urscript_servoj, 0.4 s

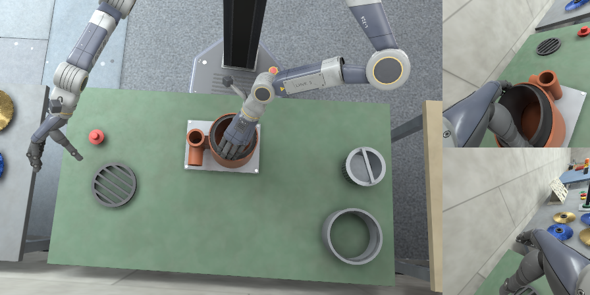R joints 66 33 -54 82 13 -40 82, 625 -442 326, 76 31 -58, 37 -93 0, 96, tips 15 -12 123, 21 106 124, 4 106 125, -13 107 122, -28 104 102. L joints 29 69 -123 94 19 -44 81, 454 23 176, 0 -4 -100, -90 43 -2, 96, tips 16 23 117, 21 -115 118, 4 -114 120, -12 -111 120, -28 -108 100. Torso joints 734. Base. Camera 713 33 1308, -19 -4 -98, -14 99 -1
servoj([1.1523, 0.5791, -0.9487, 1.4349, 0.2312, -0.7012, 1.4352]) # right
rq_move(0) # right
set_thumb([0.015, -0.012, 0.123]) # right
set_index([0.021, 0.106, 0.124]) # right
set_middle([0.004, 0.106, 0.125]) # right
set_ring([-0.013, 0.107, 0.122]) # right
set_little([-0.028, 0.104, 0.102]) # right
servoj([0.5032, 1.1983, -2.1429, 1.6481, 0.3338, -0.7706, 1.4189]) # left
rq_move(0) # left
set_thumb([0.016, 0.023, 0.117]) # left
set_index([0.021, -0.115, 0.118]) # left
set_middle([0.004, -0.114, 0.120]) # left
set_ring([-0.012, -0.111, 0.120]) # left
set_little([-0.028, -0.108, 0.100]) # left
set_torso([0.734])
set_base([0.000, 0.000, 0.0000])

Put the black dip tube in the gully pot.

servoj([1.1530, 0.5791, -0.9489, 1.4362, 0.2318, -0.7022, 1.4347]) # right
servoj([0.5093, 1.2092, -2.1339, 1.6722, 0.3372, -0.7883, 1.4156]) # left
set_thumb([0.015, 0.024, 0.117]) # left
set_index([0.021, -0.116, 0.118]) # left
set_middle([0.004, -0.116, 0.120]) # left
set_ring([-0.012, -0.112, 0.120]) # left
set_little([-0.028, -0.109, 0.099]) # left
set_base([0.000, 0.000, -0.0001])
